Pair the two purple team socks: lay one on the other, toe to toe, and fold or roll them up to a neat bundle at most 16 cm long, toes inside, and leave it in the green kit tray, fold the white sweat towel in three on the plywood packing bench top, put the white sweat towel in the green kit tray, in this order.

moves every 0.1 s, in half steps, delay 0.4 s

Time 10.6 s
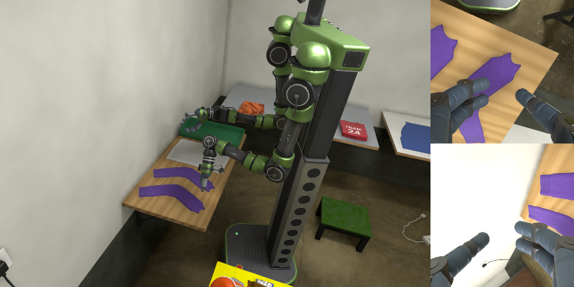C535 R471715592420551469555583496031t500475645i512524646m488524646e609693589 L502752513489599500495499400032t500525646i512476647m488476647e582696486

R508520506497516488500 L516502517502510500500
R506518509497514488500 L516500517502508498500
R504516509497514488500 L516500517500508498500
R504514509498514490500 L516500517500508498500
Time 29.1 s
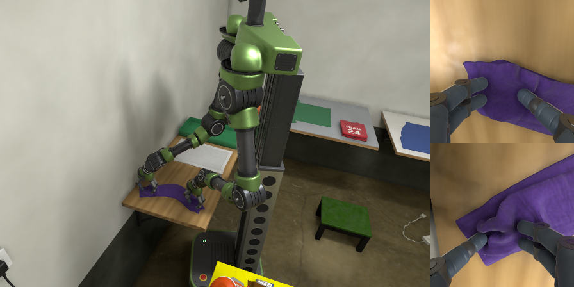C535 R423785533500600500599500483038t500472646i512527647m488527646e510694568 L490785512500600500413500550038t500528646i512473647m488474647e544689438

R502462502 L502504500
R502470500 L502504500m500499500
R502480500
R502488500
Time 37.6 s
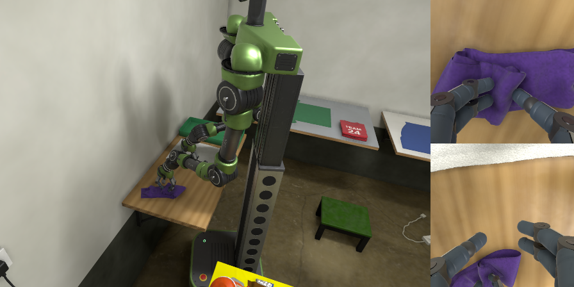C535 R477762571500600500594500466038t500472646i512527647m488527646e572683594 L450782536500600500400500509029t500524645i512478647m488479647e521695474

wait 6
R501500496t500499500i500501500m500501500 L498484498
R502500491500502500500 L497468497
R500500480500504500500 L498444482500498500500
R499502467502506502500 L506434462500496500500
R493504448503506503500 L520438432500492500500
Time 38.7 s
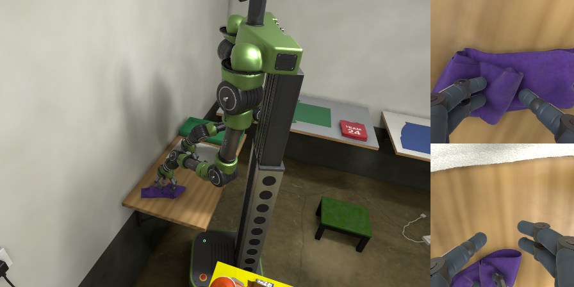C535 R477762571500600500594500466038t500472646i512527647m488527646e572683594 L450782536500600500400500509040t500529645i512472647m488472646e521695474

R488508435503506505500 L534452404500490500500
R483508424502506508500 L544466386500490500500
R482510422504506507500 L551476378500490500500
R482510420504506507500 L552480376500490500500
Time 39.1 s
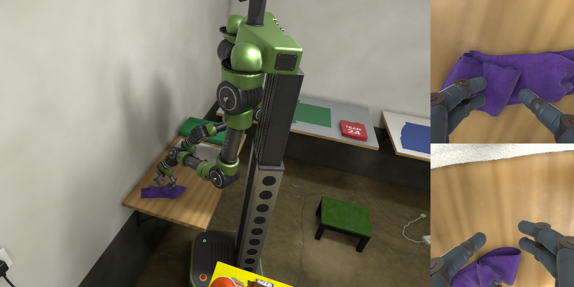C535 R477762568499600500593501464039t500471646i512528647m488528646e570683596 L449775534500600500400500508040t500529645i512472647m488472646e523695471

R482516418503506505500 L552482378500488500500
R478530413501506506500 L548482387498490500500
R476550409 L543484400498490500500
R477570417 L532488425
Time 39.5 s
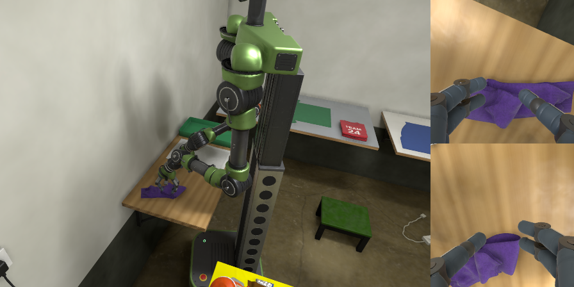C535 R475763557496600502592505461039t500471646i512528647m488528646e558687602 L456768516500600501400500502040t500529645i512472647m488472646e536695459

R481582435500502500500 L522492444500494500500
R487580462 L515494458
R494568483 L514494464500496500500
R499552496 L513496468
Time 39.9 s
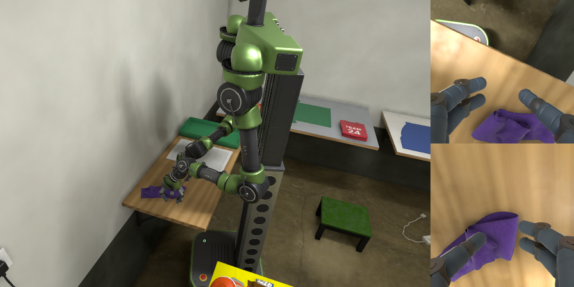C535 R471768542492600504590509458039t500471646i512528647m488528646e544692597 L464765497500600501400500496040t500529645i512472647m488472646e552691450

R502536500 L513496475498496500500
R502520500 L509496484
hold
hold
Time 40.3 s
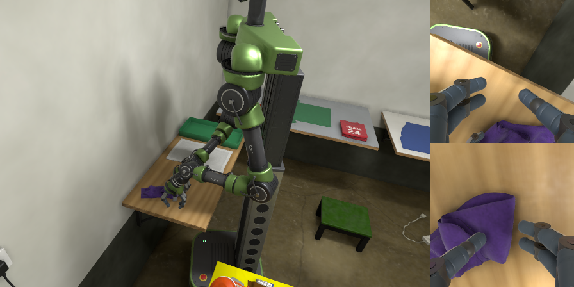C535 R468782534492600504590509457039t500471646i512528647m488528646e535695588 L467764488500600501400500493040t500529645i512472647m488472646e559688450

R500506502
hold
hold
Rt500499501 L500500500
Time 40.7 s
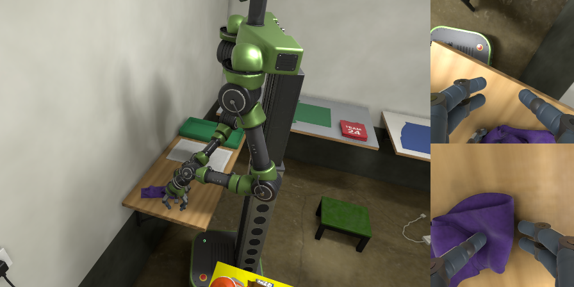C535 R468786533492600504590509457039t500471645i512528647m488528646e534695587 L469763485500600500400500492040t500529645i512472647m488472646e562687450

R502506502
L498500500
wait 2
Rt500504500i500494499m500495500
Rt500505500i500494500
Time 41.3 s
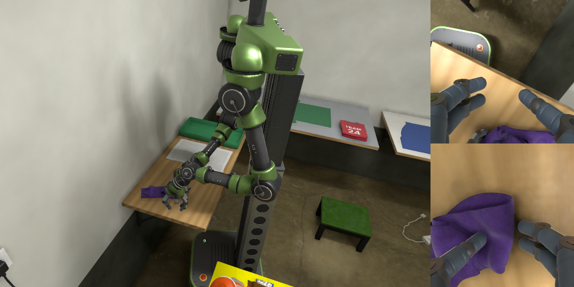C535 R468786533491600504590510457039t500471645i512528647m488528646e534695587 L469763485500600500400500491040t500529645i512472647m488472646e562687450

hold
Rt500499500i500495500m500495500
Rt500499500i500495500
Ri500495500m500495500
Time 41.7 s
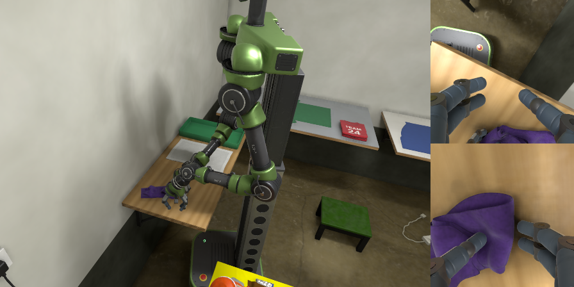C535 R468786533491600504590510457036t500472645i512525647m488526646e534695587 L469763485500600500400500491040t500529645i512472647m488472646e562687450

Ri500495500m500495500
Rt500499501i500495500m500495500
Ri500495500m500495500
Ri500495500m500495500
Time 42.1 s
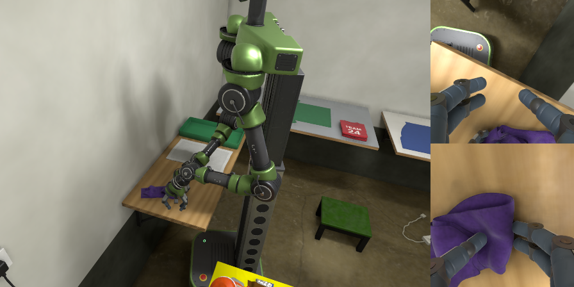C535 R468786533491600504590510457031t500472645i512519647m488520646e534695587 L469763485500600500400500491040t500529645i512472647m488472646e562687450

Ri500494500m500495500
Ri500494500m500495500
Ri500494500m500495500
Ri500494499m500495500
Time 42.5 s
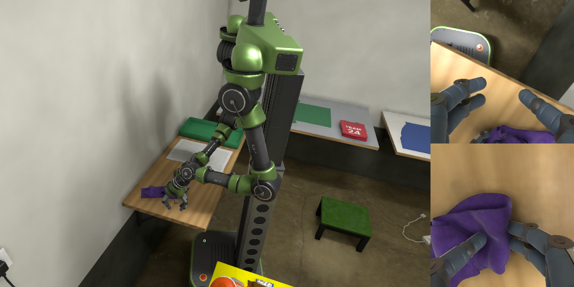C535 R468786533491600504590510457026t500471645i512514647m488515647e534695587 L469763485500600500400500491040t500529645i512472647m488472646e562687450

Ri500494499m500495500
Ri500494500m500494500
Ri500495500m500494500
Rm500494499
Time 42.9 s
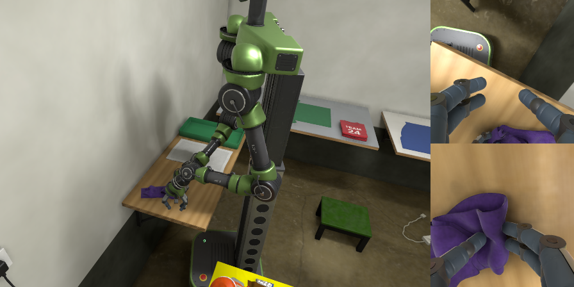C535 R468786533491600504590510457020t500471645i512508647m488509647e534695587 L469763485500600500400500491040t500529645i512472647m488472646e562687450

Rt500504499i500497498m500497498
Rt500508498i500495497m500496497
Rt500510498i500494497m500495497
hold
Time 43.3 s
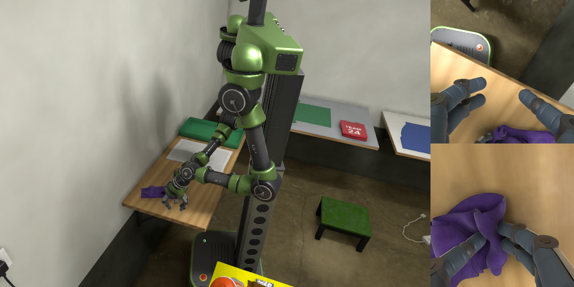C535 R468786533491600504590510457015t500471645i512502647m488504647e534695587 L469763485500600500400500491040t500529645i512472647m488472646e562687450

hold
Rt500506499m500497499
hold
hold
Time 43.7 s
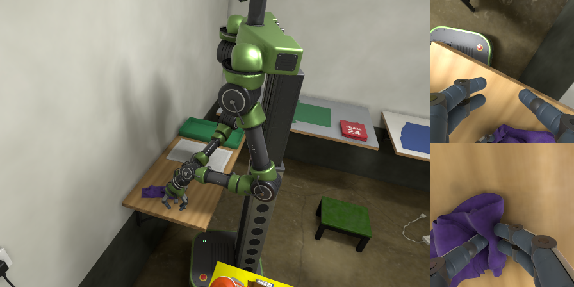C535 R468786533491600504590510457006t500476644i512498645m488500645e534695587 L469763485500600500400500491040t500529645i512472647m488472646e562687450

Ri500497499
hold
R507498503500498498500
R511484502499494496500t500506499
R517464502499488494500m500497499
R521442501496482493500
R523434503496482493500t500505499i500496498
R521440501497484495500m500497499
R515458503499488496500
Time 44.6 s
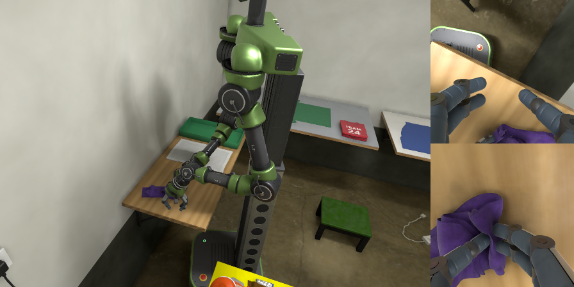C535 R469785533492600504590509458003t500478644i512497645m488498645e535695587 L469763485500600500400500491040t500529645i512472647m488472646e562687450

R508476500t500505499m500496499
R504490499500496498500
hold
R500500500t500506498m500496498
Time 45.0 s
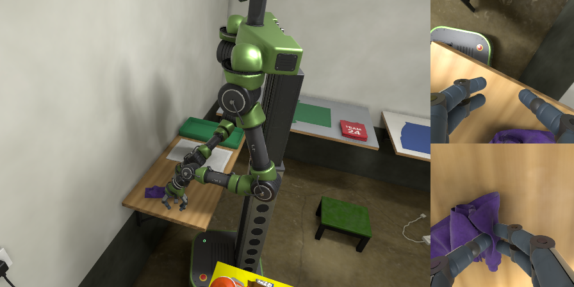C535 R472775534495600502594505467002t500479644i512497645m488498645e539693593 L469763485500600500400500491040t500529645i512472647m488472646e562687450

hold
hold
hold
R488494501500498498500
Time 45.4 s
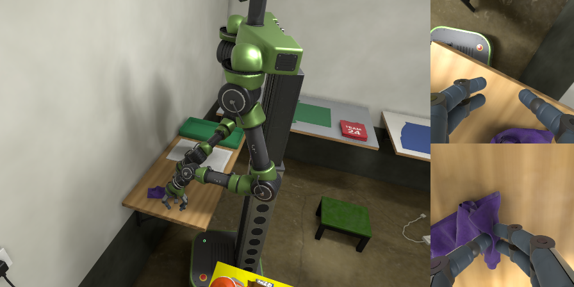C535 R473772534497600501595504470001t500479644i512497645m488498645e540693595 L469763485500600500400500491040t500529645i512472647m488472646e562687450

R473486498501494496500
R448476497500488492500
R429470495500482490500
R413470497499478488500
R405474495499476488500
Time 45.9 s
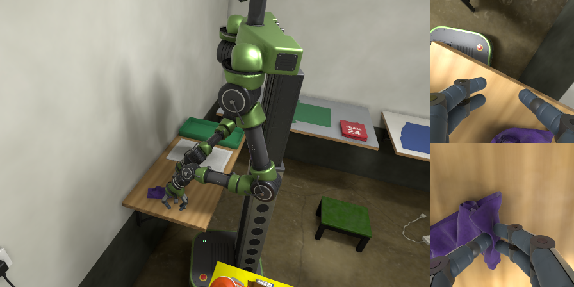C535 R472772534497600501596503471001t500479644i512498645m488497645e540693595 L469763485500600500400500491040t500529645i512472647m488472646e562687450

R401486496499476486500
R401498496499476486500
R405514497499478486500
R411526497497478488500
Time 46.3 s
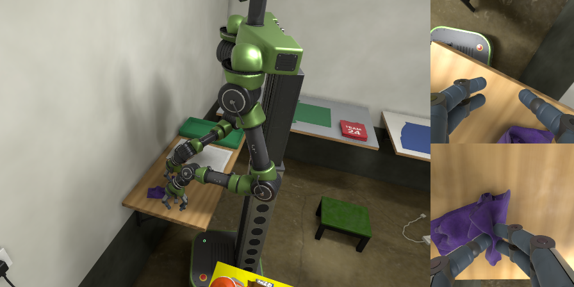C535 R460767533504600501598497481001t500479644i512498645m488497645e539694588 L469763485500600500400500491040t500529645i512472647m488472646e562687450

R422536499498480490500
R434540498498484492500
R449542499499488494500
R461544499497490495500
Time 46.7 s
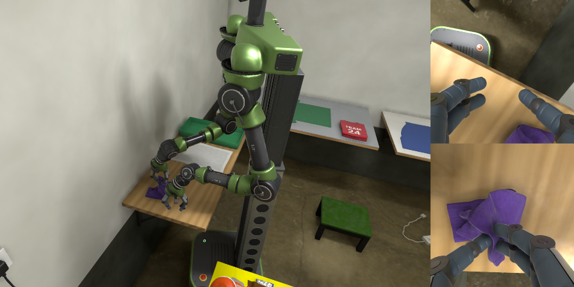C535 R444768532512599502599488495001t500479644i512498645m488497645e528696577 L469763484500600500400500491040t500529645i512472647m488472646e562687450

R471542498497492497500
R478536501498494498500
R488522501
R494510501500498500500
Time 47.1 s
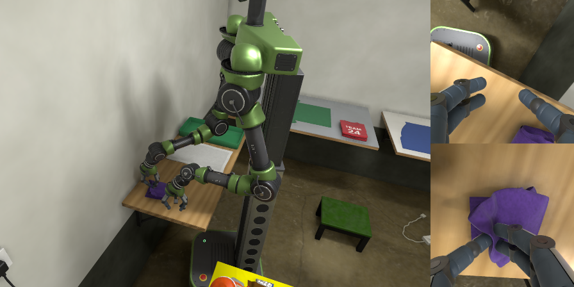C535 R432775532517598502598483504001t500479644i512498645m488497645e515695571 L468763484500600500400500491040t500529645i512472647m488472646e562687450

hold
hold
hold
hold
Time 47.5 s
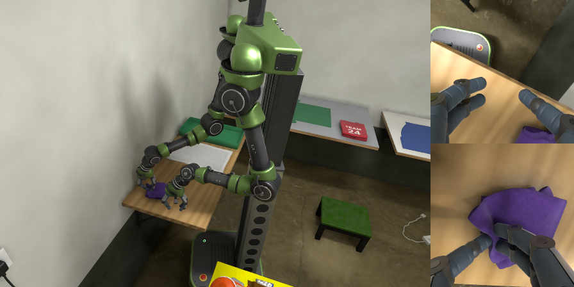C535 R428780531519598501598481508001t500479644i512498645m488497645e509693568 L468763484500600500400500491040t500529645i512472647m488472646e562687450

hold
R504498501
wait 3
Rt500505499i500496498
Rt500501499i500505500m500505500
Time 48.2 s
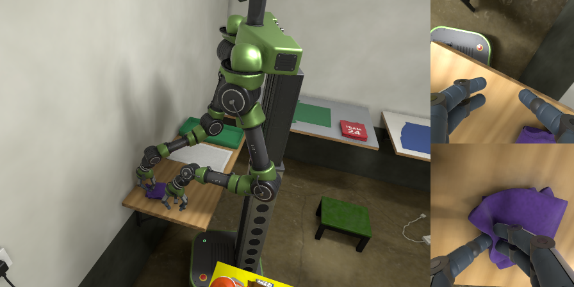C535 R428781531519598502598481508001t500479644i512498645m488497645e508693568 L468763484500600500400500491040t500529645i512472647m488472646e562687450

Rt500494501i500519502m500519502
Rt500489501i500531501m500531501
Ri500526501
Ri500518500m500518500
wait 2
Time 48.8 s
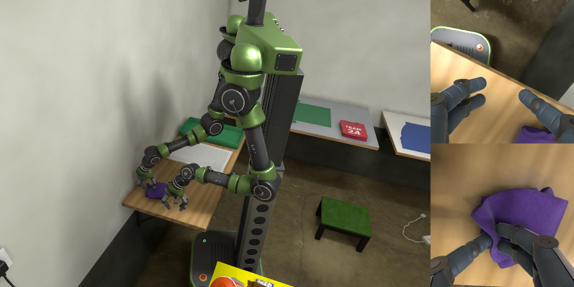C535 R429780531519598502598481508008t500478644i512503646m488503646e508693568 L468763484500600500400500491040t500529645i512472647m488472646e562687450

hold
hold
hold
hold
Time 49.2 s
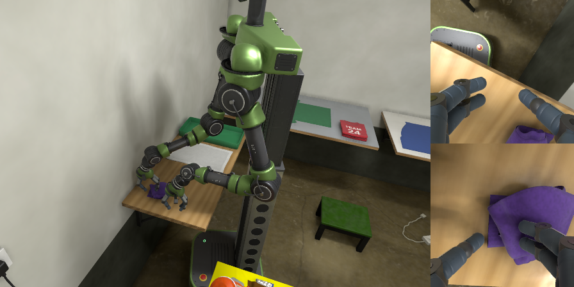C535 R429781531519598502598481508043t500469645i512530647m488529646e508693568 L468763484500600500400500491040t500529645i512472647m488472646e562687450

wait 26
R502500502500504500500
R505502503500510500500
R505506505500516500500
R507510505500522500500
R507514505500524500500
R507518505500522502500
R507520505500518502500
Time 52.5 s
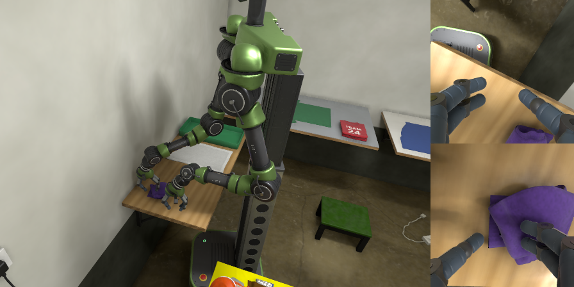C535 R429781532519598501598481505045t500469645i512531647m488530646e508693568 L468763484500600500400500491040t500529645i512472647m488472646e562687450

R507522503500514500500
hold
hold
hold
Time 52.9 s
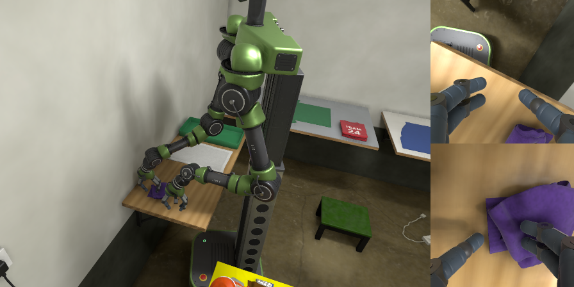C535 R430783532519598499598481492045t500469645i512531647m488531646e508693568 L468763484500600500400500491040t500529645i512472647m488472646e562687450

Rt500499501
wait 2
Rt500498501i500501501
hold
Rm500499501
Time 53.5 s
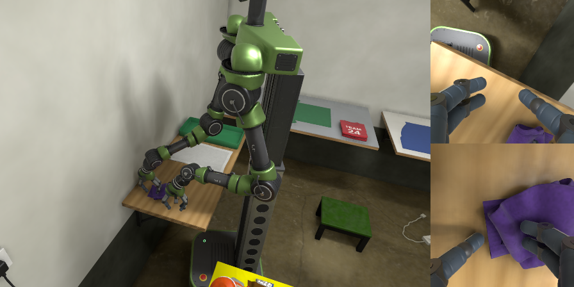C535 R430785532519598498597480487045t500469645i512531646m488532646e507693567 L469763485500600500400500491040t500529645i512472647m488472646e562687450

hold
Rt500497500
Rm500498500
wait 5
Rt500497501i500502501
hold
hold
R502508502
hold
hold
Rt500496500
hold
Rt500504500i500495500m500494499
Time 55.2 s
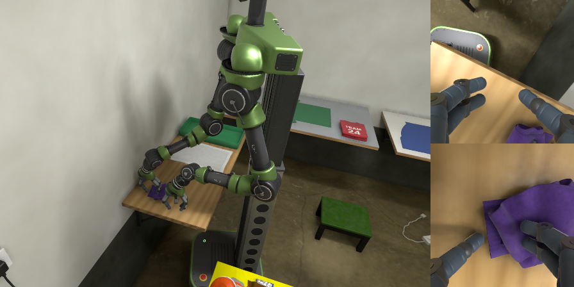C535 R430785532519598498597481487045t500469646i512531647m488531647e507693567 L469763484500600500400500491040t500529645i512472647m488472646e562687450

Rm500494500
R502508502500500498500i500495500
Rt500505500i500495500m500495500
R502508502500500498500t500505500i500495500m500495500
R502508502500500498500t500505500i500495500m500494500
R502508502500500498500t500505500i500495500
R500508502500500498500t500505500i500495500m500494500
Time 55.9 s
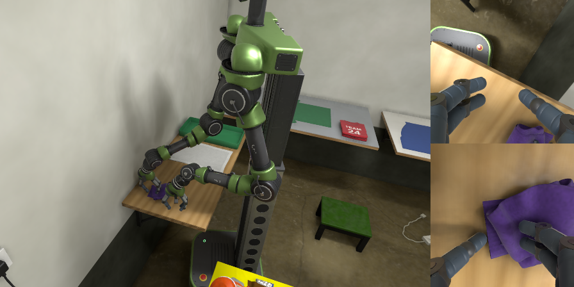C535 R430785532520598497597480487039t500472645i512529647m488529647e507693567 L469763485500600500400500491040t500529645i512472647m488472646e562687450

R500508502500500498500t500505500i500495500m500499499
Rt500505500i500499500
R500508502500500498500t500505500
Rt500505500m500499500
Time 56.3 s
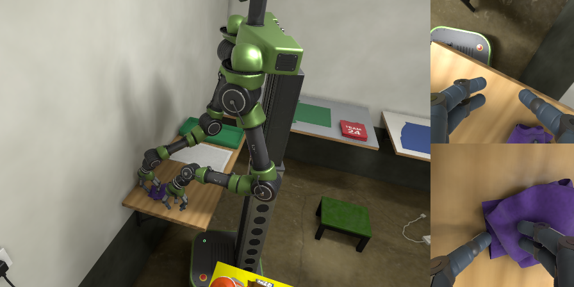C535 R430785532522597497597478488031t500479645i512527647m488527647e506693567 L469763484500600500400500491040t500529645i512472647m488472646e562687450

R502508502500500498500t500505500i500499500m500500501
Rt500505500i500499500
R502506502500500498500t500505500i500499500
Rt500505500m500499500
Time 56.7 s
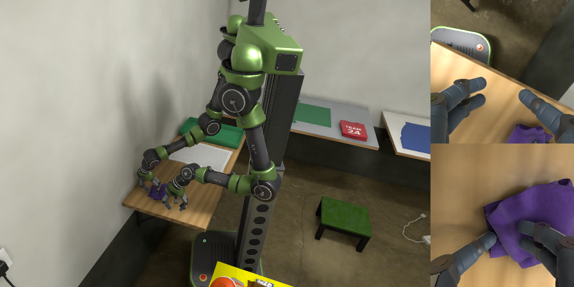C535 R430785532524597497596476488026t500485645i512528647m488528646e505692566 L469763484500600500400500491040t500529645i512472647m488472646e562687450

Rt500505500i500499500
Rt500505500
R504506501t500505500i500499500
Rt500502500
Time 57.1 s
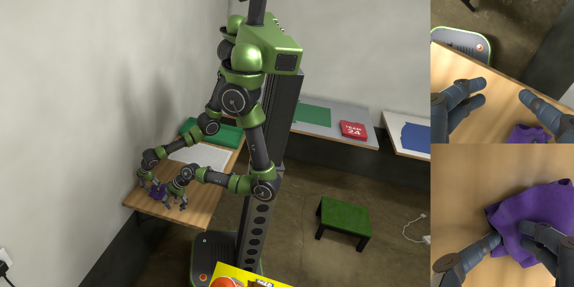C535 R430786532526597496596474488021t500490646i512529647m488529647e504692566 L469763485500600500400500491040t500529645i512472647m488472646e562687450

Rt500503498i500496500m500495499
Rt500506496i500493499m500493498
Rt500508496i500492499m500491499
Rt500506497m500492499
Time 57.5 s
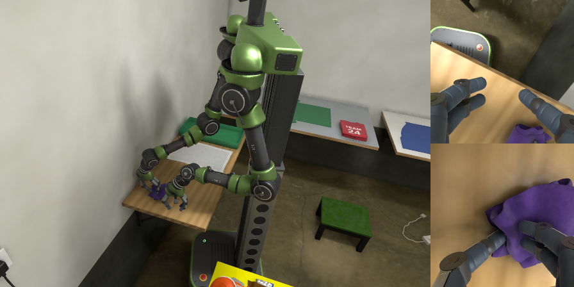C535 R430786532526596496596473487016t500496646i512529646m488530647e503692566 L469763484500600500400500491040t500529645i512472647m488472646e562687450

hold
hold
hold
hold
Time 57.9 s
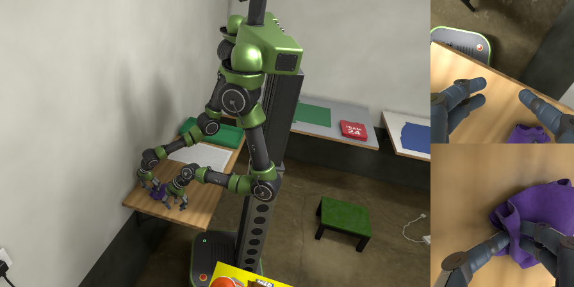C535 R430786532526596496596473487009t500501643i512527646m488527646e503692566 L469763484500600500400500491040t500529645i512472647m488472646e562687450

hold
R504496501503504503500 Lt500498500i500502500m500501500
R510484500503510505500 Lt500495499i500504499m500504499
R516464498506520509500 Lt500499500i500501500m500501500
R522446499509528512500i500495499 Lt500496499i500504499m500503500
R527430502509536514500t500503499m500495499 Lt500501501i500499501m500500501
R530424506509540514500m500495499 Li500499500
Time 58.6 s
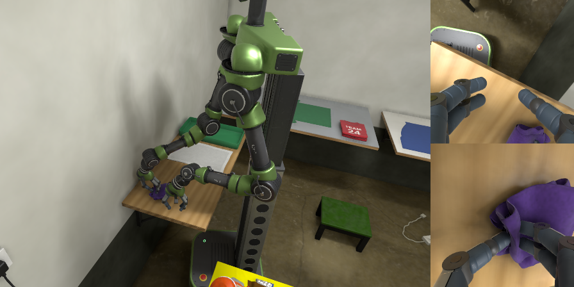C535 R430785532526596497596474486008t500501642i512526646m488526646e504692566 L469763484500600500400500491039t500528645i512473647m488472646e562687450

R525422513509542514500t500504499i500495499
R517426523509544514500m500495499
R510434535509544512500
R504440544507546513500t500505498i500495499m500495499
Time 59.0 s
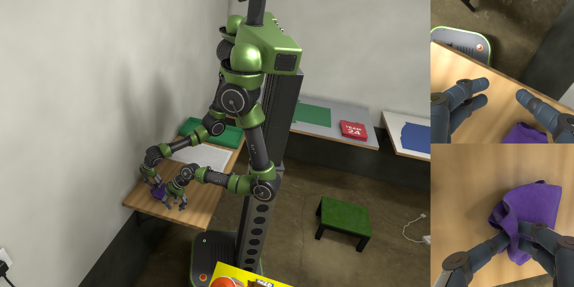C535 R433776532519598497593481469006t500501643i512524646m488524646e511694568 L468763484500600500400500491035t500526645i512475647m488474647e562687450

R497444552505546513500
R495446559503546514500
R493450561503544514500i500494499m500495499
R493450561503544512500
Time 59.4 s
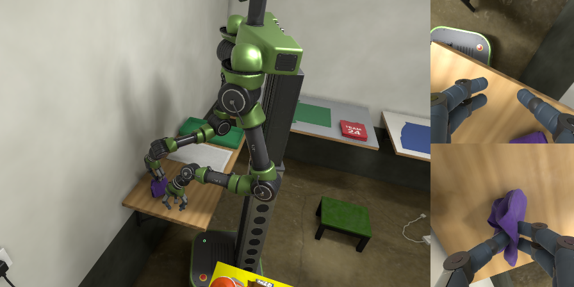C535 R436764537510599498583491446005t500501644i512524646m488523646e518695572 L469763484500600500400500491037t500527646i512474646m488474647e562687450

R494452563501544512500
R492450563501546512500
R492452563499546515500m500495499
R491452561499546513500
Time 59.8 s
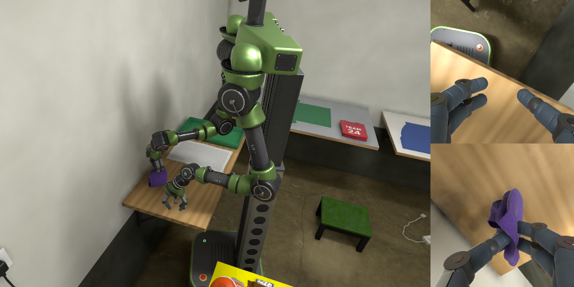C535 R435755546501600498566498425005t500501644i512523646m488523646e522695574 L468763485500600500400500491037t500527646i512474646m488474647e562687450

R493454559499542513500
R493458553498538511500t500506497
R495468540498530509500
R496476530497522507500
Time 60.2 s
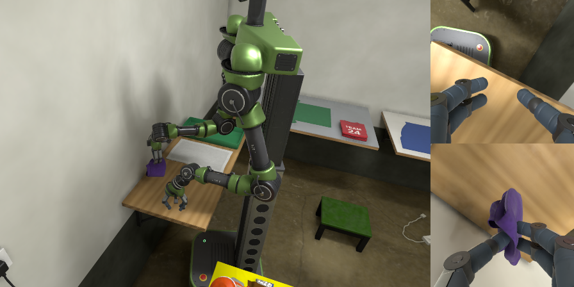C535 R433747557493600498544501410005t500501644i512523646m488523646e524696575 L468763485500600500400500491037t500527646i512474646m488474647e562687450

hold
R500492508
hold
R502500502502500500500
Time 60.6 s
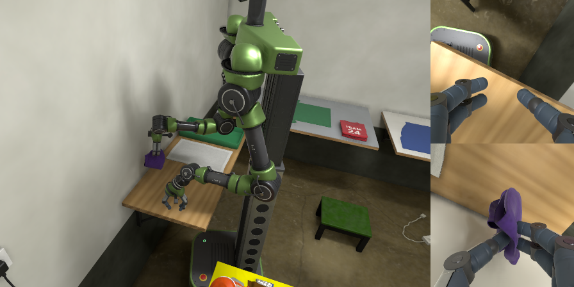C535 R431740565487599499524502403005t500501644i512523646m488523646e524696576 L468763485500600500400500491037t500527646i512474646m488474647e562687450

R502500500
hold
hold
hold
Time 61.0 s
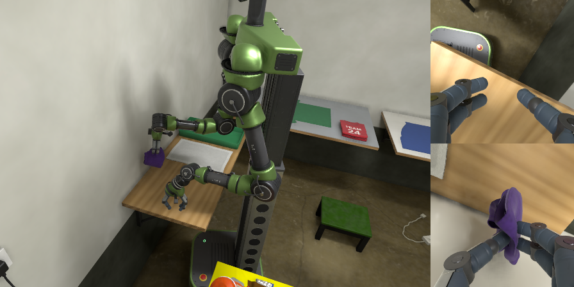C535 R431739567486599499520502402004t500501644i512523646m488523646e524696576 L468763485500600500400500491037t500527646i512474646m488474647e562687450

hold
L504498501
hold
hold
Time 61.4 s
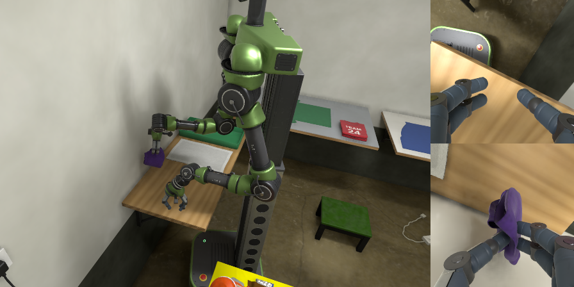C535 R431739567486599500520502402004t500501644i512523646m488523646e524696576 L468763485500600500400500491037t500527646i512474646m488474647e562687450

hold
hold
hold
hold
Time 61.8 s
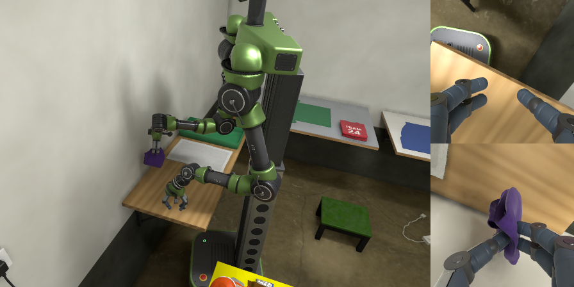C535 R431739567486599500520502402004t500501644i512523646m488523646e524696576 L469763485500600500400500491037t500527646i512474646m488474647e562687450

hold
hold
hold
hold
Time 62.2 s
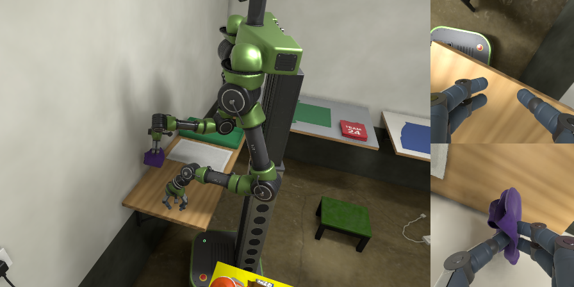C535 R431739567486599500521502402004t500501644i512523646m488523646e524696576 L469763485500600500400500491037t500527646i512474646m488474647e562687450

hold
hold
hold
hold
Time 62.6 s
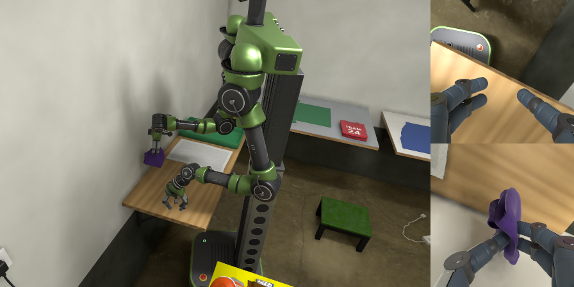C535 R431739567486599500521502402004t500501644i512523646m488523646e524696576 L469763485500600500400500491037t500527646i512474646m488474647e562687450

hold
B499498500
B497491498
B493482497
B489473495
B486464494
B483456492
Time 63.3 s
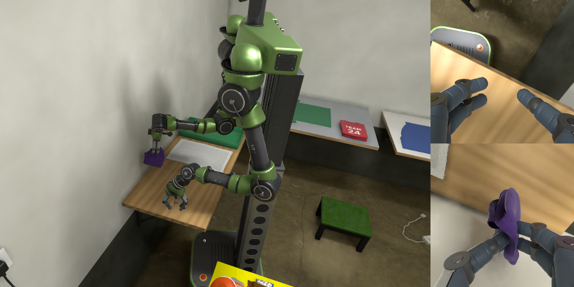C535 R431739567486599500520503402004t500501644i512523646m488523646e524696576 L469763485500600500400500492037t500527646i512474646m488474647e562687450

B480449491
B477444489
B475439488
B474436488
